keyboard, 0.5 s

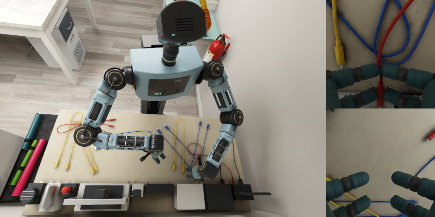R 57 883 166, 1 100 0, -67 0 74, 26, tips 19 -21 109, 19 21 109, -19 21 109, -19 -21 109. L 319 960 60, 0 100 -1, 100 0 0, 0, tips 19 7 108, 19 -8 108, -19 -11 108, -19 11 108. Base. Camera 984, 11 88 46, 99 -13 0

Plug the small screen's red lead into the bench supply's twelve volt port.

L> a3 r1 s7
